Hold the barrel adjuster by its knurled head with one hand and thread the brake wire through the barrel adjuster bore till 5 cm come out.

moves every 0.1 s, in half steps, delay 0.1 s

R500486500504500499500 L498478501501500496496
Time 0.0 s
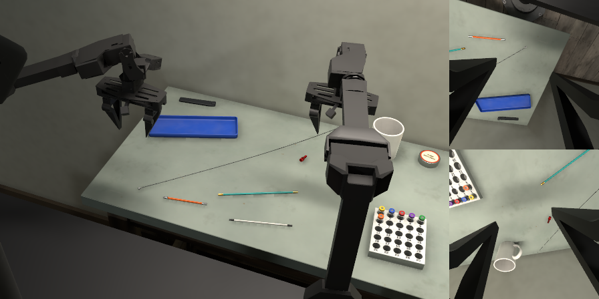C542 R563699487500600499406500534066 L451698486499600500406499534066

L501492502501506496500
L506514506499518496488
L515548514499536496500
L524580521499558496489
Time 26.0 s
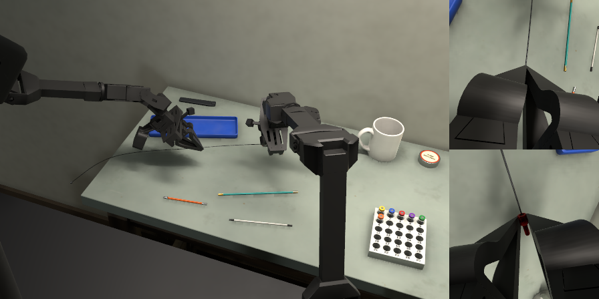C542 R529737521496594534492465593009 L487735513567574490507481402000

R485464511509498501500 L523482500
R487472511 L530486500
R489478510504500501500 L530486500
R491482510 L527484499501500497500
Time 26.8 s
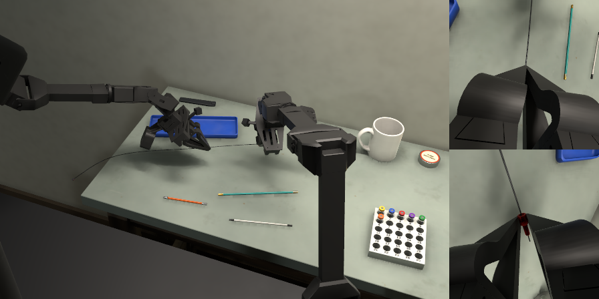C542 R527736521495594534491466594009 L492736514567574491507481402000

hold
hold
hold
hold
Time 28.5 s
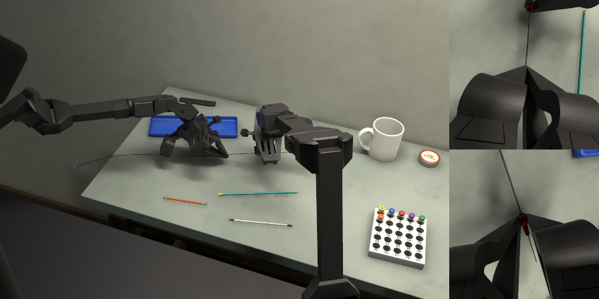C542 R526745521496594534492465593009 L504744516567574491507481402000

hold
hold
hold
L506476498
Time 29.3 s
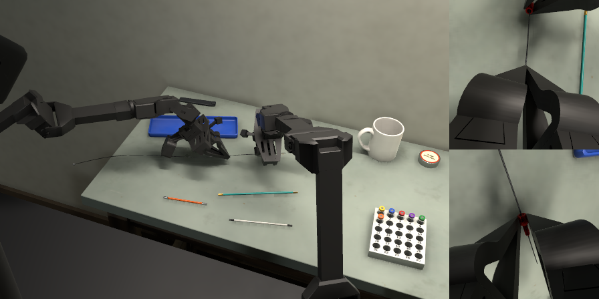C542 R526745521496594534492465593009 L504744516567574491507481402000

R489494506479496494500 L501484496501500502500
R485494507472494493500 L499486496501500502500
R485498505465494491500 L497490497501500504500
R485500505463494491500 L497490497501500504500
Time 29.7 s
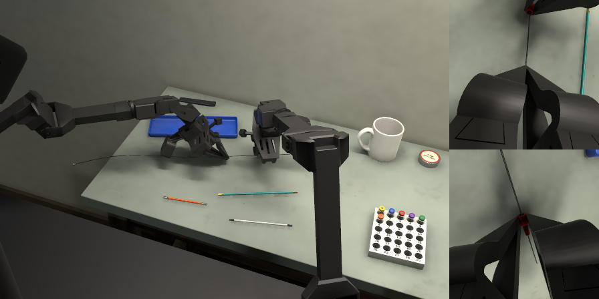C542 R525747520498598522489478597009 L503745515565576491508481402000

R487500505466494493500 L497490497
R489498504473496494500 L499488496501500502500
hold
hold
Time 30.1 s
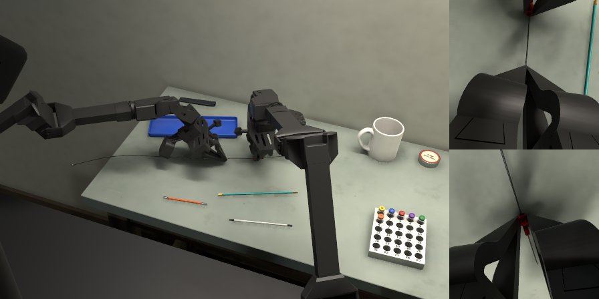C542 R524749520503600502487498599009 L502747515562578491509482402000

R494486506500498500500
hold
hold
hold
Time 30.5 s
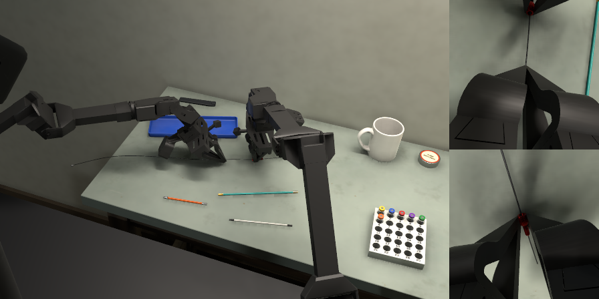C542 R524749520503600499486501599009 L502747515561578491509481402000

hold
hold
hold
hold
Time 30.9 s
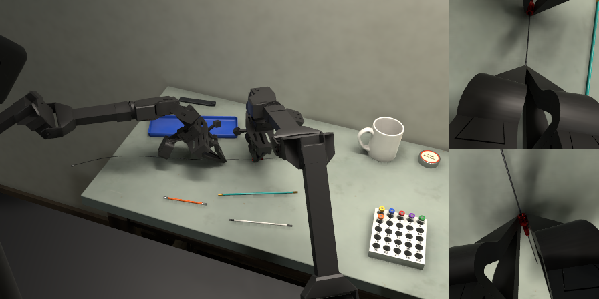C542 R524749520503600499486501599009 L502747515561578491509481402000

R494486508504498501514
hold
hold
hold
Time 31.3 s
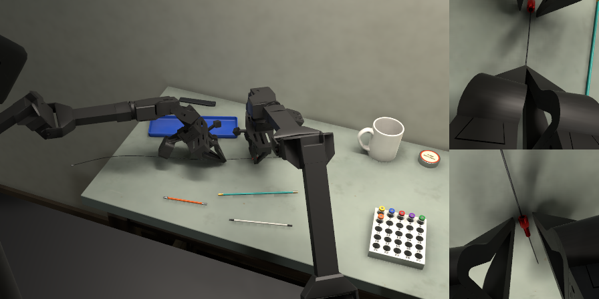C542 R524749520503600499486501599023 L502747515561578491509481402000

R496484508503500501500
R489482506501500510500
R482480504498500520500
R475478502497502528500
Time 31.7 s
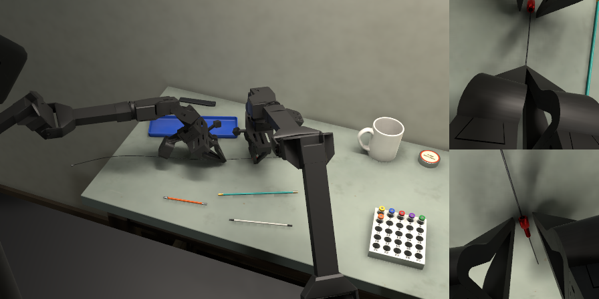C542 R523749520501600499486502599023 L502747515561578491509482402000

R473476503496502531500
R471476501500504523500
R473476501
R477478501504502507500
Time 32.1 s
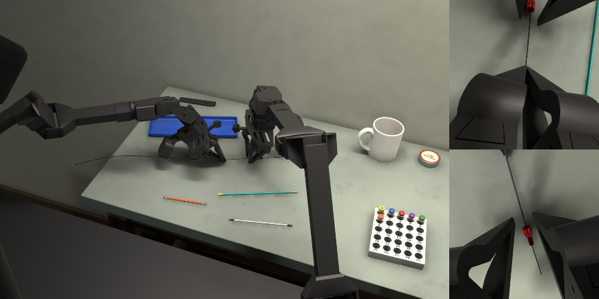C542 R519748519488599495487503599023 L502747515561578491509482402000

hold
hold
hold
hold
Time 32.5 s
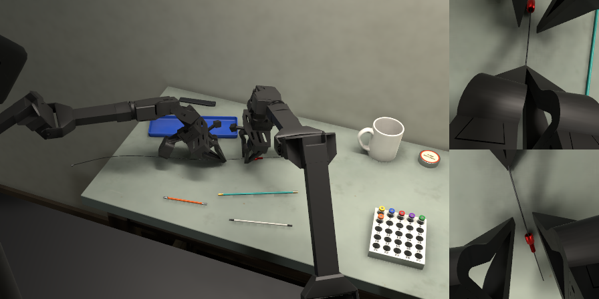C542 R517748518486599495487503599023 L502747515561578491509482402000

R497478503505500502477
hold
hold
hold
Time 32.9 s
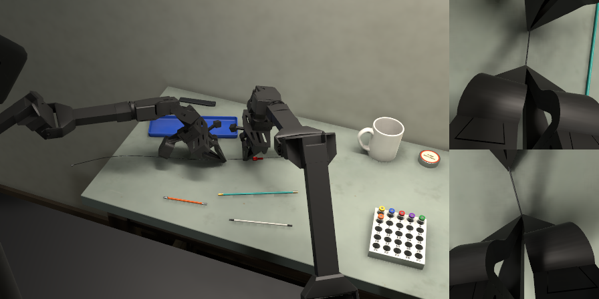C542 R517748518486599495487504599000 L502747515561578491509482402000

hold
hold
hold
hold
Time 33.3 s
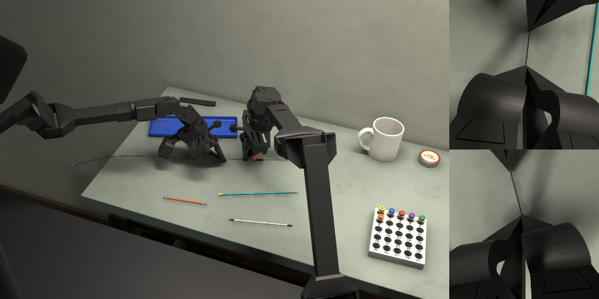C542 R517748518486599494487504599000 L502747515561578491509482402000

hold
hold
hold
hold
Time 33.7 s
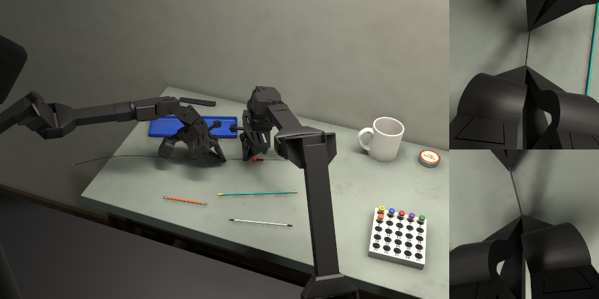C542 R517748518486599494487504599000 L502747515561579491509482402000

hold
hold
hold
hold
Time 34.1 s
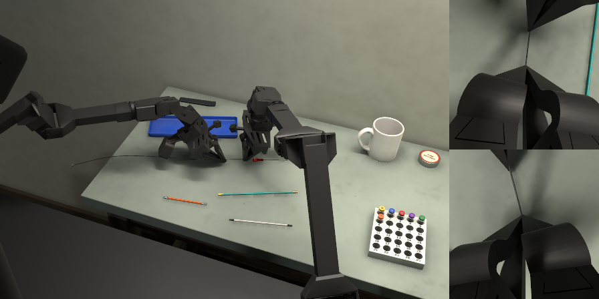C542 R517748518486599494487504599000 L502747515561579491509482402000

hold
L506478498501500496530
hold
hold
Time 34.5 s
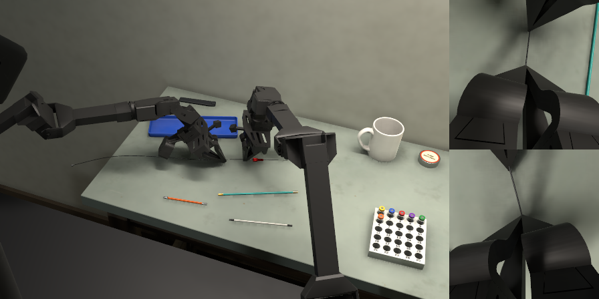C542 R517748518486599494487504599000 L502747515561579491509482402019

hold
R498472507 L506472498
R502454512510500499500 L501438502503500490500
R509436514513500494500 L493404504504500486500
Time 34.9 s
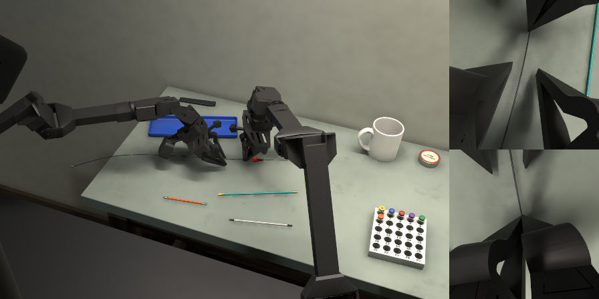C542 R517748518486599494487504599000 L502747515561579491509481402030

R526432514514502491500 L480378505
R542434513513504489500 L466360505506500485500
R560436515515506493500 L449346505508502491500
R575442515513508495500 L429346501510502499500
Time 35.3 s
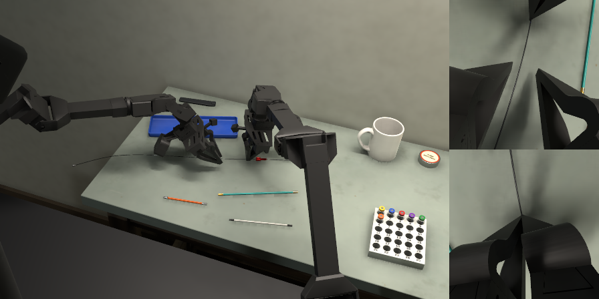C542 R521747518491600496488503599000 L497742515561579490508482402030

R582448512512510498500 L413346498513502508500
R584452511513510500500 L402350497515502512500
R584452511513512500500 L411360499515502512500
R582456510511510501500 L424376500511502509500
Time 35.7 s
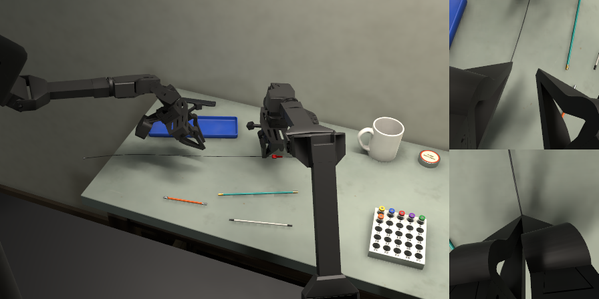C542 R533746519493600497493503600000 L484729514553584493508487401030

R572478507507510502500 L450398502
R559498505503508503500
R541500509504504505500 L486432503
R528498514504502507500
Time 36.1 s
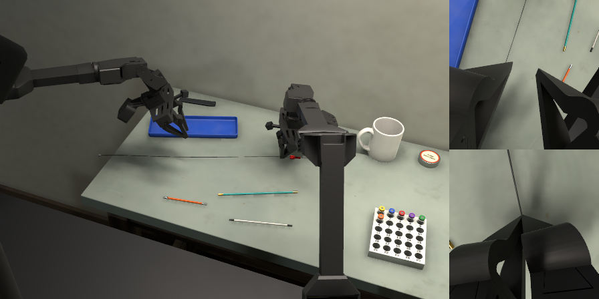C542 R543747520492600497498502600000 L477722514547588495508490401030

R517498513
hold
hold
hold
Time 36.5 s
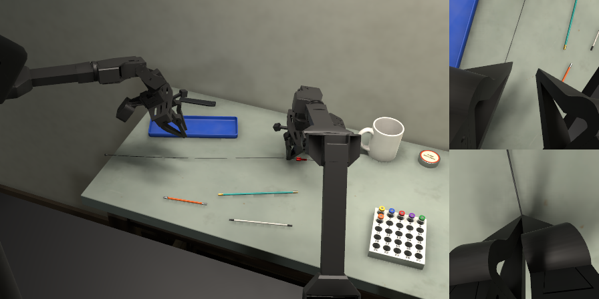C542 R546748520489599497498503600000 L476722514547588495508490401030

hold
hold
hold
hold
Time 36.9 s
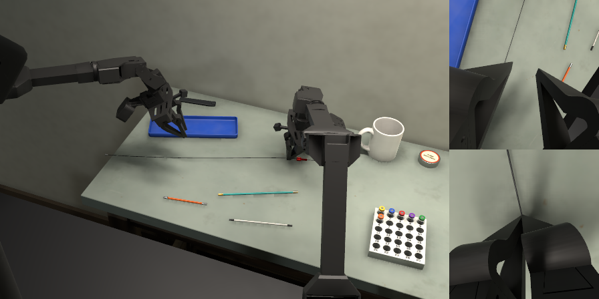C542 R546748520489599497498503600000 L476722514547588495508490401030

hold
R501484510
hold
hold
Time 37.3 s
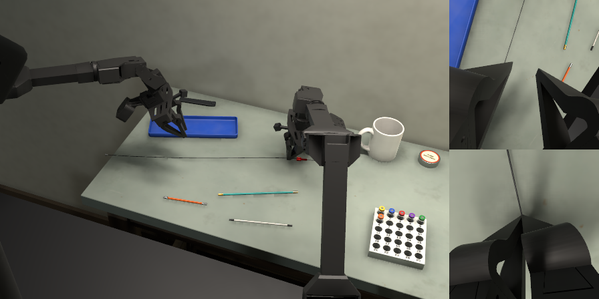C542 R546748520489599497498503600000 L476722514547588495508490401030

hold
hold
R501484510506500500522
hold
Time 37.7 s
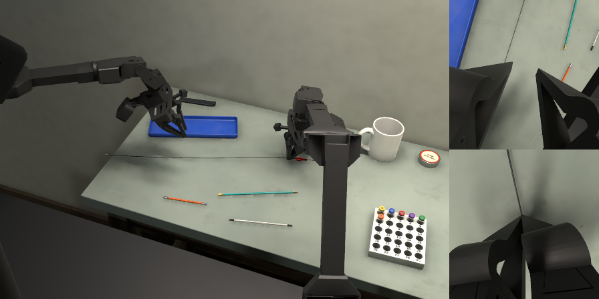C542 R546748520489599497498503600001 L476722514547588495508490401030

hold
hold
R501478508
R501452510508500499500
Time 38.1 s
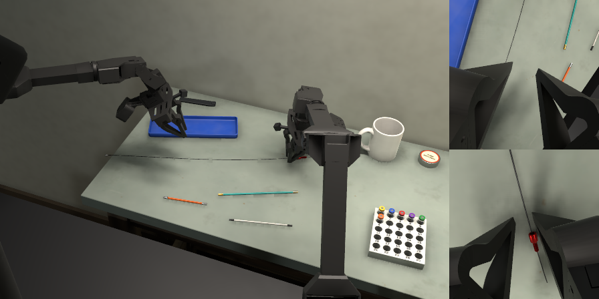C542 R546748521489599497498502600022 L476722514547588495508490401030

R501420510511500501506
R503390503513500500500
R505364496515502499515
R509346482513502500500
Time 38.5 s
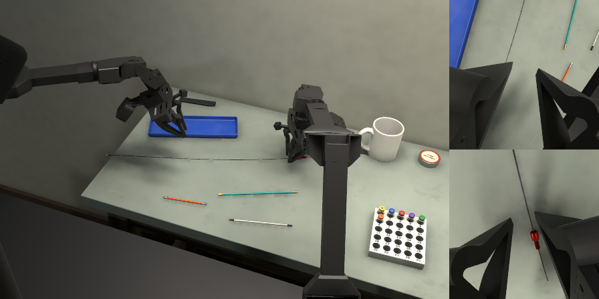C542 R546745520489599496498504600040 L476722514547588495508490401030

R513342470511500501507
R515348470
R514360478515500499500
R509388490
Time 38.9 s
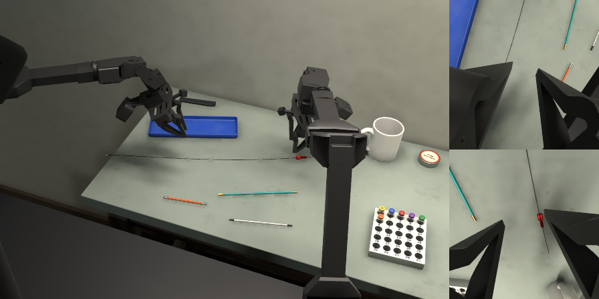C542 R548729515489599496498504600049 L476722514547588495508490401030

R506414498
hold
hold
R504446505513500500500
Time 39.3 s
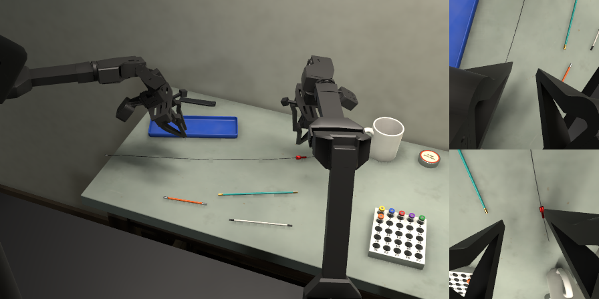C542 R548723513489599497498503600049 L476722514547588495508490401030

hold
hold
hold
hold
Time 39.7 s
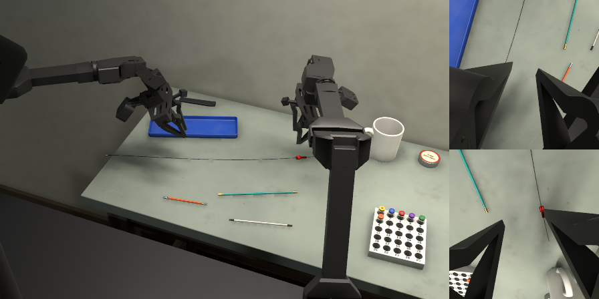C542 R548723513489599497498503600049 L476722514547588495508490401030

hold
hold
hold
hold
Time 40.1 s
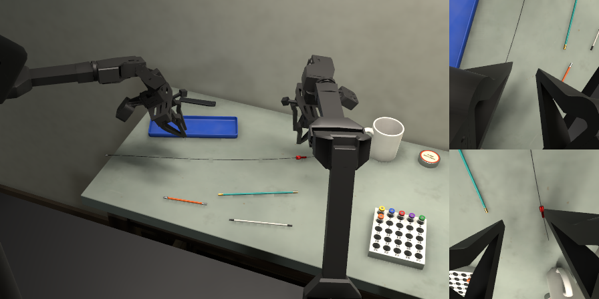C542 R548723513489599497498503600049 L476722514547588495508490401030

hold
hold
hold
hold
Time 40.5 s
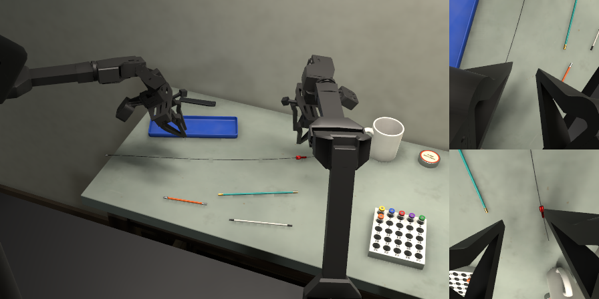C542 R548723513489599497498503600049 L476722514547588495508490401030

done
